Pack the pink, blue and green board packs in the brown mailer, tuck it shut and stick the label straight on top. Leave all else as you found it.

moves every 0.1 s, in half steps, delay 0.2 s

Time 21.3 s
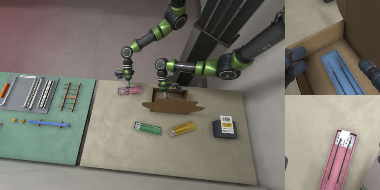C569 R464718356469590470455514588126t500425646i512574647m488574647e545642428 L554712337564563456433516427074t500546645i512455647m488455647e606643347

L512470519497534486500
L507482511
hold
hold
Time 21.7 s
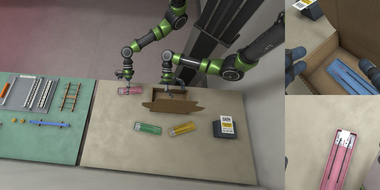C569 R464718356469590470455514588126t500425646i512574647m488574647e545642428 L555707341557557440420521444074t500546645i512455647m488455647e609643346

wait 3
L502500500
hold
hold
L502500500 B500498500
B501493499
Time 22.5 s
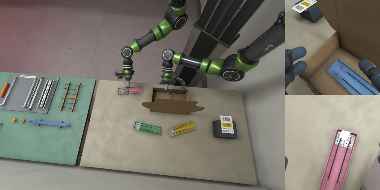C569 R464718356469590470455514588126t500425646i512574647m488574647e545642428 L556706341557556440420522445074t500546645i512455647m488455647e610643346

B502486499
B502479498
L496500504 B503471497
B504464496
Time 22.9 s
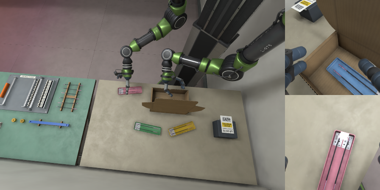C569 R462718357468590470455514588126t500425646i512574647m488574647e543642430 L554706342556556440420521445074t500546645i512455647m488455647e608643348

B505458496
B505453495
B505448494
B506443494
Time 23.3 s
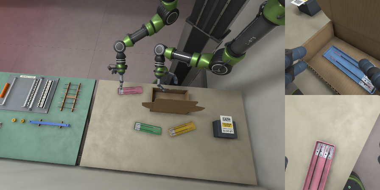C569 R450718368468590470456514589126t500425646i512574647m488574647e531642439 L541706352556556439419522445074t500546645i512455647m488455647e595643356

B506439494
B507437493
B507435493
B507433493
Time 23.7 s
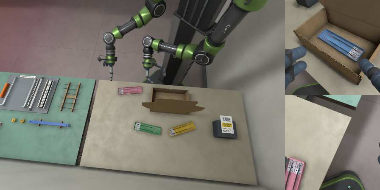C569 R431718385468590471457514589126t500425646i512574647m488574647e513642455 L522706367555556438418522447074t500546645i512455647m488455647e576643371

B507433493
B507434493
B507435494
B506437494
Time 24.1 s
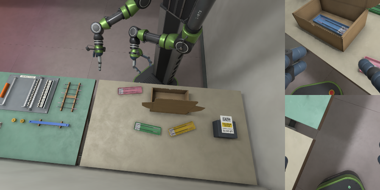C569 R405718409467590471460514590126t500425646i512574647m488574647e487642479 L495706389553556437417522449074t500546645i512455647m488455647e547643393

B506440494
B506444494
B506449494
B505454495
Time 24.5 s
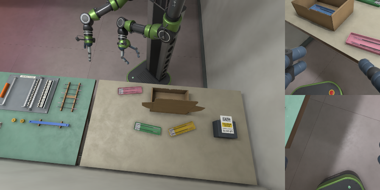C569 R386719426467590472461514591126t500425646i512574647m488574647e472642492 L477706405552556436416522450074t500546645i512455647m488455647e531643406

B504460496
B504466497
B503473497
B502480498
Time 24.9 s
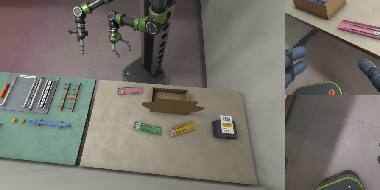C569 R369719443466590472463514592126t500425646i512574647m488574647e455642509 L459706420551556435415522452074t500546645i512455647m488455647e513643421

B501488498
hold
hold
hold
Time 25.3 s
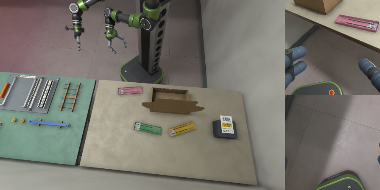C569 R364719449466590472463514592126t500425646i512574647m488574647e451642513 L453706426551556435415522452074t500546645i512455647m488455647e509643425

R502502500 L502502500
R500512502e500512498 L500512502e498512502
R498526502e500528500 L498526504e500528500
R500542502e500544500 L500542502e500544500
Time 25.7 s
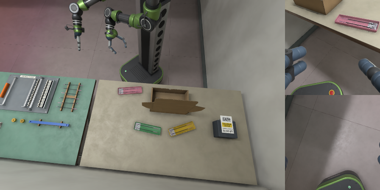C569 R364719448466590473463514592126t500425646i512574647m488574647e451642513 L454707425551556435415522452074t500546645i512455647m488455647e508643425

R502556500e498552500 L502556500e498552500
R502562500e498554498 L504564500e496554502
R502562500e496554498 L504564500e496554502
R502554500e500554500 L502556500e498554500
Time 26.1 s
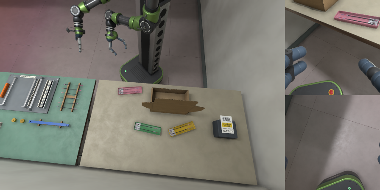C569 R364726449466590473463514592126t500425646i512574647m488574647e450650513 L454714425551556435415522452074t500546645i512455647m488455647e508651426

R502554500e500554500 L500554500e500554500
R502554500e500554500 L500554500e500554500
R502554502e500554500 L502554500e500554500
R502550500e500554500 L502552500e500554500
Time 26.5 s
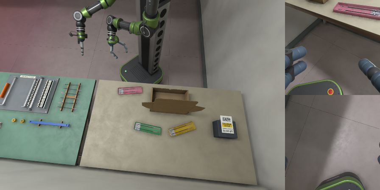C569 R364735449466590473463514592126t500425646i512574647m488574647e450657513 L454723425551556435415522452074t500546645i512455647m488455647e508657426

R502550500e500554500 L502552500e500554500
R502550500e500554500 L502550500e502554500
R502552500e500554500 L502552502e500554500
R502550502e500554500 L502550502e502554500
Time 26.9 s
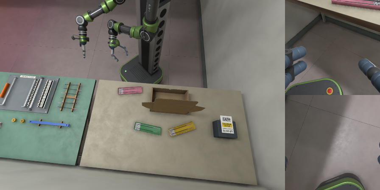C569 R364745449466590473463514592126t500425646i512574647m488574647e450668513 L454733425551556435415522452074t500546645i512455647m488455647e508669426

R502542502e504554502 L502544502e504554498
R502528502e504542502 L502528500e504542498
L502514500
hold
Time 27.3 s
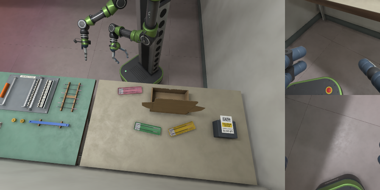C569 R364752449466590473463514592126t500425646i512574647m488574647e451674513 L454740425551556435415522452074t500546645i512455647m488455647e508675426

hold
hold
R500500500 L504494480500492502500t500506500i500494500m500494499
L506488457502482504500
L511480429503470508500m500495500
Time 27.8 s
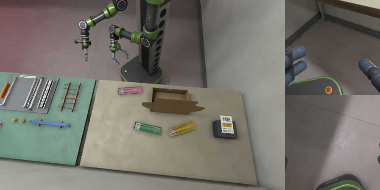C569 R364754449466590473463514592126t500425646i512574647m488574647e451677513 L454742425551556435415522452074t500546645i512455647m488455647e508678425

L514476412503462508500
L519472402501458508500
L521470400501456508500
L525468399499454508500
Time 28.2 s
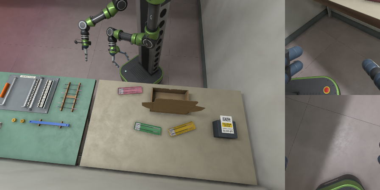C569 R364754449466590473463514592126t500425646i512574647m488574647e451677513 L455740416558559444422520441085t500552645i512450647m488449647e512678423

L525466399499454508500
L527464401499454506500
L529462401497456506500
L531462403497456506500
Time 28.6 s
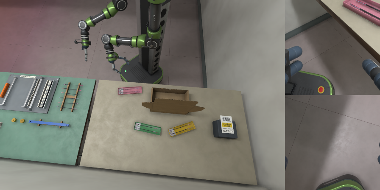C569 R364754449466590473463514592126t500425646i512574647m488574647e451677513 L459735400568562461440517422086t500552645i512449647m488449647e515678423

L531462403495456507500
L526466399495456507500
L520472396496456502500
L512480392498458498500
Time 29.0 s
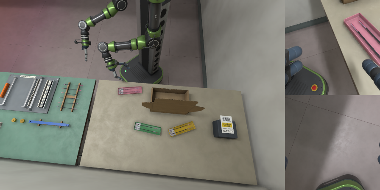C569 R364754449466590473463514592126t500425646i512574647m488574647e451677513 L463729384573565480461515409086t500552645i512449647m488449647e514678424

L506486391499460494500
L503492403499468492500
L501496422501476492500
L501498452501486494500
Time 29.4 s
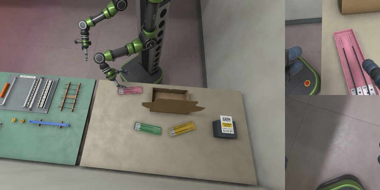C569 R364754449466590473463514592126t500425646i512574647m488574647e451677513 L466725364576565500488514402086t500552645i512449647m488449647e501678419

hold
hold
hold
hold
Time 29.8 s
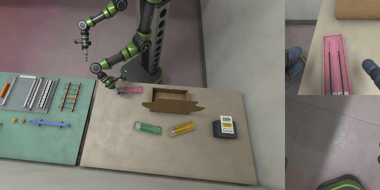C569 R364754449466590473463514592126t500425646i512574647m488574647e451677513 L466725356578562508497515401086t500552645i512449647m488449647e496677415

hold
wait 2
L498498502
hold
hold
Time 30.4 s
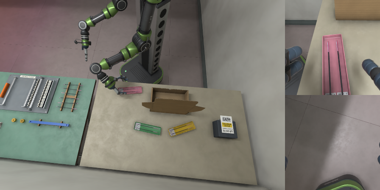C569 R364754449466590473463514592126t500425646i512574647m488574647e451677513 L466724356578562507497515401086t500552645i512449647m488449647e496677415

L500500502
hold
hold
L512516501
L522532502
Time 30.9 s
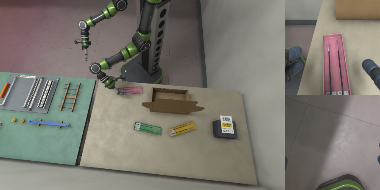C569 R364754449466590473463514592126t500425646i512574647m488574647e451677513 L465724357578562507497515401086t500552645i512449647m488449647e496677415

L534552503
L540562502
L538564502
L532558503
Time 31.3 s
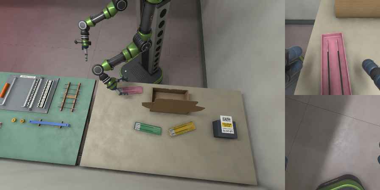C569 R364754449466590473463514592126t500425646i512574647m488574647e451677513 L469730357578562507497515401086t500552645i512449647m488449647e497677415

L524550502
L518544502
L514536503
L510528503
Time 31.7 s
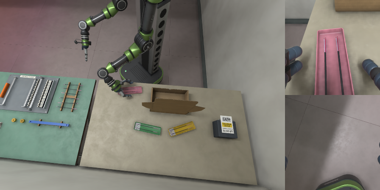C569 R364754449466590473463514592126t500425646i512574647m488574647e451677513 L474740357578562507497515401086t500552645i512449647m488449647e499677416

hold
L504508502500500500500
hold
hold
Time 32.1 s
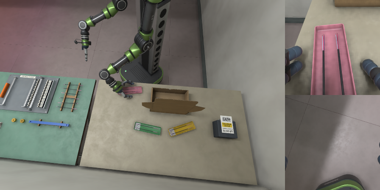C569 R364754449466590473463514592126t500425646i512574647m488574647e451677513 L475743357578562507497514401085t500552645i512449647m488449647e499677416

hold
Lt500491500i500509500m500508500
Lt500487500i500512500m500511500
Li500512500m500511500
Lt500487501i500512500m500512500
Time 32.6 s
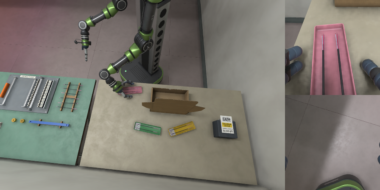C569 R364754449466590473463514592126t500425646i512574647m488574647e451677513 L475744357579561506497513401084t500551645i512451647m488450647e499677416

Lt500487500i500511500m500512500
Lt500496500i500502500m500502500
Lt500488498i500507499m500507499
Lt500476494i500517496m500517496
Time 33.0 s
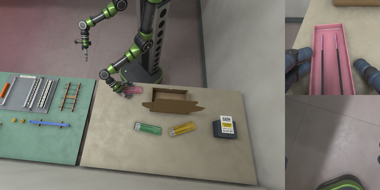C569 R364754449466590473463514592126t500425646i512574647m488574647e451677513 L475744357579562506497513401057t500539646i512466647m488464647e499677416

Lt500469491i500523494m500524494
Lt500475492i500517495
Lt500481495i500508499m500524495
Lt500489498i500498502m500522496
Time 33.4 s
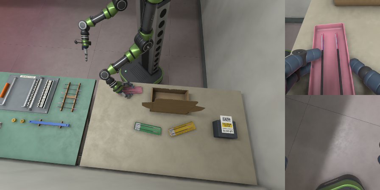C569 R364754449466590473463514592126t500425646i512574647m488574647e451677513 L476744357579561507497514401041t500530644i512480644m488464647e499677416

Lt500494500i500492503m500518497
L502502502t500497500i500490503m500515498
L502496502t500498500i500491502m500513498
L502486502t500499501i500493502m500511499
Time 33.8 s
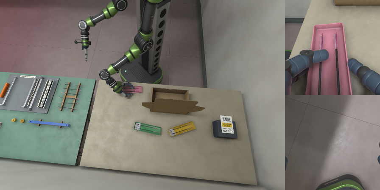C569 R364754449466590473463514592126t500425646i512574647m488574647e451677513 L475744357579561507497515401039t500529644i512483644m488462647e499677416

L502472500t500499501i500495501
L502460500t500497499i500498500m500512498
L502458502t500495499
L502462502
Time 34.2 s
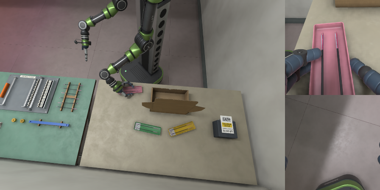C569 R364754449466590473463514592126t500425646i512574647m488574647e451677513 L476742357578562507497515401046t500533646i512476646m488465647e500678417

L502472502t500492499i500502500m500511498
Lt500490498i500503500m500512498
Lm500513498
L500498500t500491498i500501500m500511498
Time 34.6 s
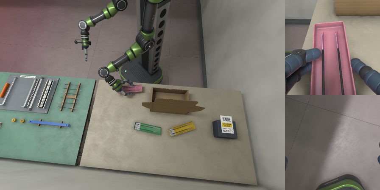C569 R364754449466590473463514592126t500425646i512574647m488574647e451677513 L476736357578562507497515401046t500533645i512475645m488466647e502678418

Lt500493499m500511498
Lt500494499i500498500m500510498
L504494500t500495499
L516474496500496502500i500498500m500509498
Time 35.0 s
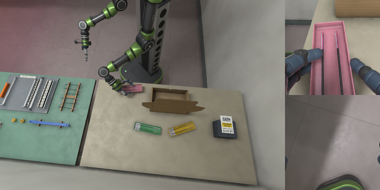C569 R364754449466590473463514592126t500425646i512574647m488574647e451677513 L476736357579561507497515401044t500532645i512478645m488465647e502678418

L535448491500490502500m500511498
L559418482502484504500t500493499i500501500m500512498
L582400476502480504500t500492499m500513498
L602402470505482506500t500491499i500502500
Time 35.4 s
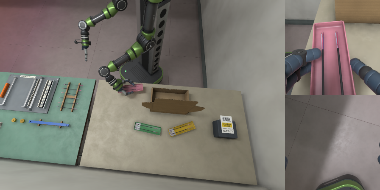C569 R364754449466590473463514592126t500425646i512574647m488574647e451677513 L479731356578562510500515401045t500533645i512476645m488465647e503678419

L620416470504486504500
L634442469502492502500t500492499m500511499
L644464468500498500500t500493499i500499500m500510499
L649488466500506498500t500495499i500498500
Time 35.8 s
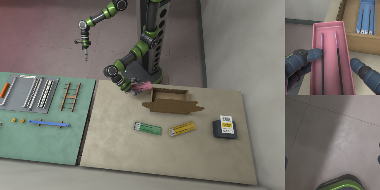C569 R364754449466590473463514592126t500425646i512574647m488574647e451677513 L495716351574565519509518402044t500532645i512477645m488465647e509678422

L649504462498512498500t500496499i500497500m500509498
L646518456498520496500t500497499
L642526452495526494500t500496499m500510498
L640534450495532494500t500493499i500501500m500512498
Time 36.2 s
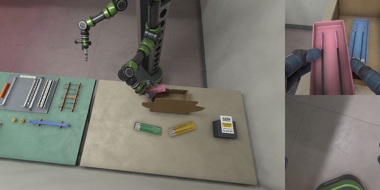C569 R364754449466590473463514592126t500425646i512574647m488574647e451677513 L520713345574565517507518402045t500533645i512475645m488465647e513678430

L634536451495536494500t500489498i500504500m500513498
L616534457495532494500t500488497i500505499m500514497
L591526465493526495500t500489498m500514498
L556518479496518496500t500491498i500501499m500512498
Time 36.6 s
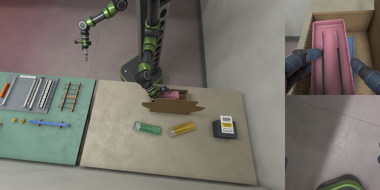C569 R364754449466590473463514592126t500425646i512574647m488574647e451677513 L545719335578563502489517402044t500532645i512478645m488465647e512677437

Lt500493499i500498500m500511498
Lt500495499i500497501
Lm500510498
Lm500511499
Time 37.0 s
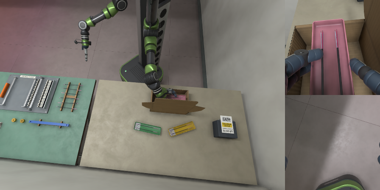C569 R364754449466590473463514592126t500425646i512574647m488574647e451677513 L552721332579562495482515403043t500532645i512478645m488465647e510677438

Lt500493499m500513498
L500508500
L500526500
L500548500m500511498
